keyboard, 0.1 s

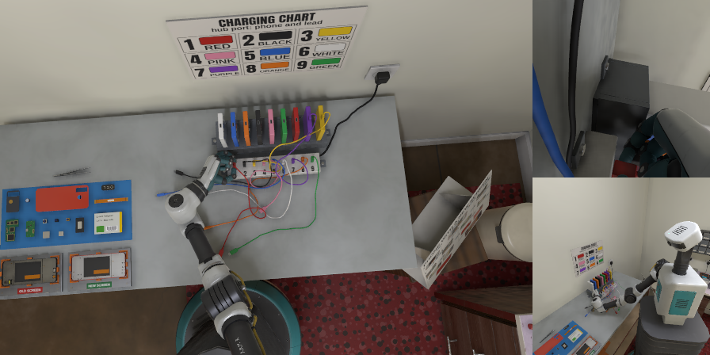R -101 1229 246, 88 45 17, -9 -18 98, 2, tips 15 36 106, 18 61 110, 7 45 63, -10 43 56, -22 42 51. Base. Camera 2091, -1 99 17, 100 1 0

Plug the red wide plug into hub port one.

> x2
